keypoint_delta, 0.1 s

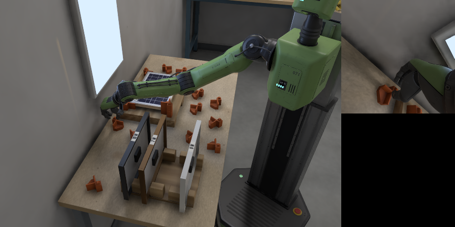R -267 899 1062, 8 96 28, -95 0 30, 24, tips 15 27 124, 24 66 125, 7 66 125, -10 40 66. Base. Camera 972, 0 64 77, 100 0 0

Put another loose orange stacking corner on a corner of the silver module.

R501525498504500495495501497m500500500r500500499 B500500500
